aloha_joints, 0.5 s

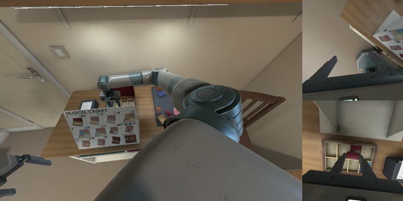R joints 56 37 -70 93 -117 90 98, 613 -227 93, -1 0 -100, 73 69 -1, 52. L joints 115 -24 147 115 85 40 102, 530 288 189, 0 0 -100, 0 -100 0, 128. Torso joints 851. Base. Head -50 52. Camera 106 -58 769, 39 -47 -79, -77 -64 0
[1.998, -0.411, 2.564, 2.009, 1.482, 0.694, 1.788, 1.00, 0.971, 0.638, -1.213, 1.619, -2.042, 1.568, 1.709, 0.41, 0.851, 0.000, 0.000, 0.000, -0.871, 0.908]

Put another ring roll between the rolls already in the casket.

[1.998, -0.411, 2.564, 2.009, 1.481, 0.695, 1.789, 1.00, 0.971, 0.601, -1.228, 1.577, -2.059, 1.550, 1.669, 0.31, 0.851, 0.000, 0.000, 0.000, -0.871, 0.908]
